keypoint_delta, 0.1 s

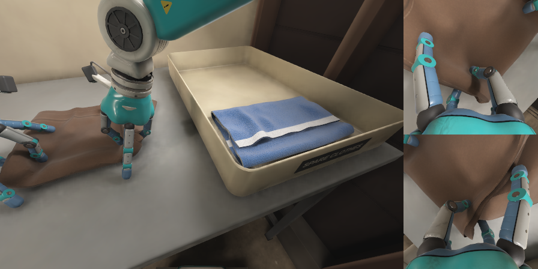R -164 229 226, -39 92 -3, 86 38 34, 5, tips 0 -8 123, 85 0 117, 0 11 122, -85 0 117. L -315 229 176, 33 92 20, 89 -37 26, 5, tips 0 6 122, 82 0 119, 0 -12 121, -82 0 119. Base. Head 0 43. Camera 1047, 0 68 73, 100 0 0

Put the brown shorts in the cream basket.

R500498501506504502498500498t500526481i494500503m500468474r500500500 L499499501496501499504498501t500477482i498500501m500530476r502500501 B500500500 E500500
